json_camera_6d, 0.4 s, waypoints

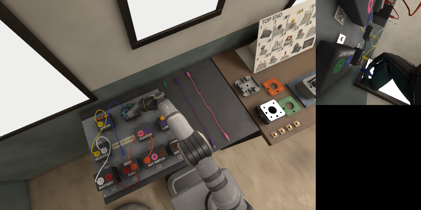R -179 19 868, -75 -26 61, -55 76 -35, 2, tips 16 28 90, 16 48 92, 6 38 54. Base. Camera 901, -6 -36 -93
{"arm": {"position": [-0.179, 0.019, 0.868], "rotation": [0.375, 0.595, 0.711, -0.548, 0.761, -0.347], "gripper": 0.002, "thumb": [0.016, 0.028, 0.090], "index": [0.016, 0.048, 0.092], "middle": [0.006, 0.038, 0.054]}, "base": [0.000, 0.000, 0.000]}

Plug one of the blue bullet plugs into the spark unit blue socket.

{"arm": {"position": [-0.174, 0.031, 0.885], "rotation": [0.286, 0.492, 0.823, -0.544, 0.790, -0.283], "gripper": 0.000, "thumb": [0.016, 0.033, 0.088], "index": [0.016, 0.043, 0.090], "middle": [0.006, 0.038, 0.053]}, "base": [0.000, 0.000, 0.000]}
